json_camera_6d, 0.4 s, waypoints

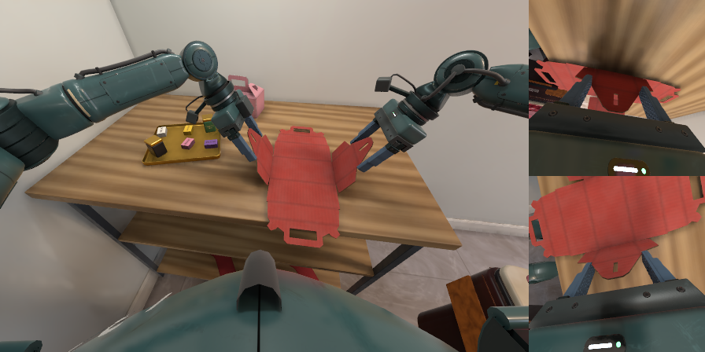R 233 -55 466, -48 56 68, 14 -72 68, 84. L -26 -81 488, 48 65 59, 14 -72 68, 84. Base. Head -1 46. Camera 1177, 0 -69 -72
{"right": {"position": [0.233, -0.055, 0.466], "rotation": [-0.869, -0.416, -0.266, 0.135, -0.719, 0.681], "gripper": 0.084}, "left": {"position": [-0.026, -0.081, 0.488], "rotation": [-0.865, 0.247, 0.437, 0.138, -0.721, 0.679], "gripper": 0.084}, "base": [0.000, 0.000, 0.000], "head": [-0.019, 0.805]}

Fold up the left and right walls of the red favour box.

{"right": {"position": [0.237, -0.030, 0.449], "rotation": [-0.869, -0.417, -0.266, 0.135, -0.717, 0.684], "gripper": 0.081}, "left": {"position": [-0.022, -0.056, 0.470], "rotation": [-0.864, 0.250, 0.436, 0.138, -0.717, 0.683], "gripper": 0.081}, "base": [0.000, 0.000, 0.000], "head": [-0.019, 0.804]}
